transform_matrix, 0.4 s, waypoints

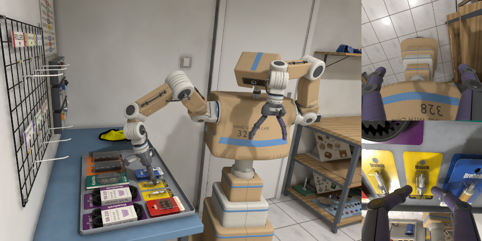R 257 -511 31, -8 33 -94, -98 -22 0, 33, tips 0 -25 146, 0 24 147. L 281 -42 238, 0 0 -100, 0 -100 0, 126, tips 0 75 146, 0 -74 147. Base. Camera 1189 -555 566, -95 15 -28, 13 99 7
right matrix: 0.203 -0.976 -0.077 0.257 -0.917 -0.218 0.334 -0.511 -0.343 0.003 -0.939 0.031; gripper: 0.033; thumb: 0.000 -0.025 0.146; index: 0.000 0.024 0.147
left matrix: 1.000 0.000 -0.001 0.281 0.000 -1.000 0.002 -0.042 -0.001 -0.002 -1.000 0.238; gripper: 0.126; thumb: 0.000 0.075 0.146; index: 0.000 -0.074 0.147
base: 0.000 0.000 0.000

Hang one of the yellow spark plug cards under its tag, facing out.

right matrix: 0.203 -0.976 -0.075 0.257 -0.918 -0.217 0.332 -0.507 -0.341 0.002 -0.940 0.020; gripper: 0.032
left matrix: 1.000 0.000 -0.001 0.281 0.000 -1.000 0.003 -0.042 -0.001 -0.003 -1.000 0.238
